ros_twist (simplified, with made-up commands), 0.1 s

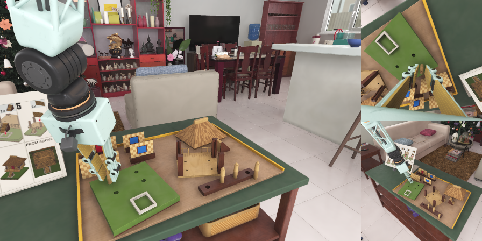R 518 -648 68, -4 -32 -95, 99 -14 0, 25. Base. Camera 302 -157 435, 0 -92 -39, -100 0 -1

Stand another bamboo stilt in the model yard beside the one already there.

twist: {linear: {x: -0.005, y: 0.000, z: 0.109}, angular: {x: 0.00, y: 0.00, z: 0.00}}
gripper: {position: 0.028}
cmd_vel: {linear: {x: 0.000, y: 0.000}, angular: {z: 0.00}}
